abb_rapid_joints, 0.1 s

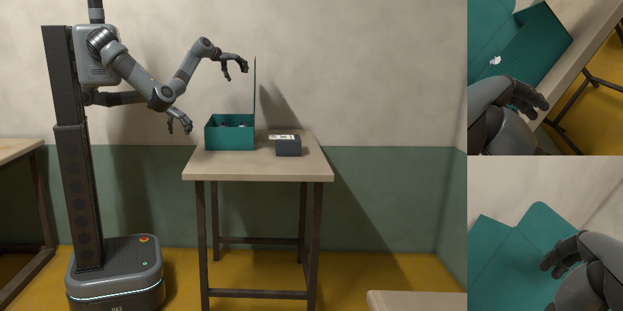R joints 38 19 -36 107 2 -72 44, 651 -4 1141, 41 13 -90, 89 18 43, 67, tips 17 5 124, 27 88 125, 6 89 124, -16 86 121. L joints -30 13 -27 128 7 -56 -18, 376 129 846, 10 2 -99, -81 58 -8, 81, tips 17 2 123, 28 -96 125, 6 -95 125, -17 -96 121. Torso joints 748. Base. Camera 209 -1752 1318, 22 92 -31, 97 -24 -1
T_ROB_R: MoveAbsJ [37.8,19.2,-36.3,106.9,1.7,-71.8,44.0], vmax, fine, tool0;
T_ROB_R: g_MoveTo 66.7;
T_ROB_R: Set_thumb [17.0,5.0,123.6];
T_ROB_R: Set_index [27.3,87.5,124.6];
T_ROB_R: Set_middle [5.6,88.9,124.4];
T_ROB_R: Set_ring [-16.1,86.4,120.8];
T_ROB_L: MoveAbsJ [-30.2,12.6,-26.7,128.5,7.4,-55.6,-18.5], vmax, fine, tool0;
T_ROB_L: g_MoveTo 80.9;
T_ROB_L: Set_thumb [17.0,1.7,123.5];
T_ROB_L: Set_index [28.1,-96.0,124.7];
T_ROB_L: Set_middle [5.6,-95.3,124.7];
T_ROB_L: Set_ring [-17.0,-95.7,120.7];
Set_torso [747.6];
Set_base [0.0,0.0,0.0];

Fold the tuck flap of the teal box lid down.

T_ROB_R: MoveAbsJ [44.4,16.3,-35.0,104.4,-0.7,-81.3,47.5], vmax, fine, tool0;
T_ROB_R: g_MoveTo 58.0;
T_ROB_R: Set_thumb [17.0,9.5,123.6];
T_ROB_R: Set_index [26.3,82.4,124.6];
T_ROB_R: Set_middle [5.6,83.9,124.4];
T_ROB_R: Set_ring [-16.1,81.9,120.8];
T_ROB_L: MoveAbsJ [-22.0,13.3,-26.7,128.3,3.6,-60.8,-8.5], vmax, fine, tool0;
T_ROB_L: g_MoveTo 76.7;
T_ROB_L: Set_thumb [16.9,-1.0,124.2];
T_ROB_L: Set_index [28.1,-94.7,125.2];
T_ROB_L: Set_middle [5.6,-94.0,124.7];
T_ROB_L: Set_ring [-17.0,-93.3,120.8];
